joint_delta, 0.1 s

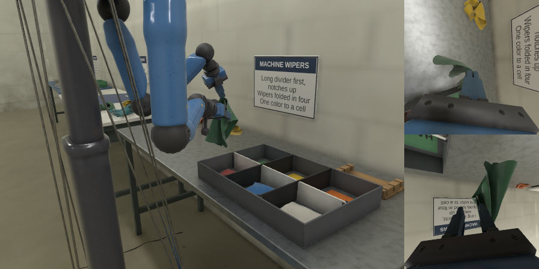R joints -47 -13 113 -30 -40 23, 451 74 224, 82 40 -41, -50 85 -16, 34. L joints -18 5 127 -23 -105 -99, 505 167 302, 50 23 -83, 85 -31 42, 2. Torso joints 815. Base. Camera -255 -911 512, 49 82 -29, 85 -53 -5

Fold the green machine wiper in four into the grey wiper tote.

R438534450322455666500 L500500500500501500498 B500500500
